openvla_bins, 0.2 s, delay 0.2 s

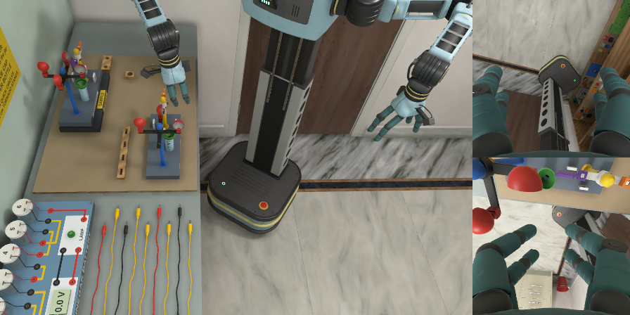R -174 -192 1229, 11 59 80, -20 -77 60, 33, tips 18 -25 131, 19 24 131, -19 24 131, -19 -24 131. L 458 -84 1146, -9 61 79, -94 21 -26, 112, tips 19 66 131, 19 -66 131, -19 -66 131, -19 66 131. Base. Camera 1139, 8 -61 -79

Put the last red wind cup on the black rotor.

120 109 156 129 108 107 75 128 128 128 128 128 128 128 128 128 128 128 128 128 128 128 128 128 128 255 128 128 128 128 128 128 128 128 128 128 128 128 128 128 128
